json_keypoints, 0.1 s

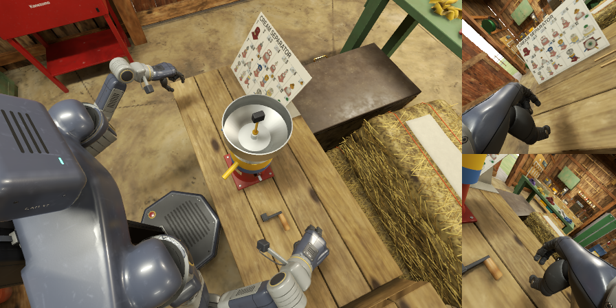R 423 -388 140, 25 -1 -97, 96 12 25, 29, tips 15 26 124, 23 70 125, 6 69 125, -10 40 66, -22 39 59. L 423 398 146, 26 0 -97, -97 0 -26, 28, tips 15 -17 125, 15 -77 126, 6 -43 74, -10 -41 66, -21 -39 59. Base. Camera 229 -263 864, 23 32 -92, 80 -60 -1
{"right": {"points": [392.2, -386.9, 256.1, 399.4, -391.0, 134.0, 446.1, -385.3, 146.2], "thumb": [15.3, 25.8, 123.8], "index": [23.2, 69.6, 124.9], "middle": [6.4, 69.2, 124.9], "ring": [-9.6, 40.2, 65.8], "little": [-21.6, 39.0, 59.3]}, "left": {"points": [391.6, 397.7, 262.3, 399.7, 398.0, 140.2, 445.7, 397.9, 152.5], "thumb": [14.6, -17.5, 124.5], "index": [15.1, -76.7, 125.9], "middle": [6.3, -43.4, 74.2], "ring": [-9.6, -40.6, 65.9], "little": [-21.3, -39.3, 59.5]}, "base": [0.0, 0.0, 0.000]}

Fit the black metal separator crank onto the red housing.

{"right": {"points": [390.8, -373.2, 247.2, 404.4, -381.0, 126.7, 441.1, -370.8, 136.6], "thumb": [15.3, 31.2, 122.9], "index": [23.2, 67.6, 124.9], "middle": [6.4, 66.6, 123.9], "ring": [-9.6, 39.9, 64.3], "little": [-21.1, 38.9, 58.3]}, "left": {"points": [391.6, 397.7, 262.3, 399.5, 397.9, 140.2, 445.8, 397.9, 152.7], "thumb": [14.7, -17.8, 124.5], "index": [15.1, -77.3, 125.8], "middle": [6.3, -43.5, 73.8], "ring": [-9.6, -40.6, 66.0], "little": [-20.9, -39.3, 58.9]}}
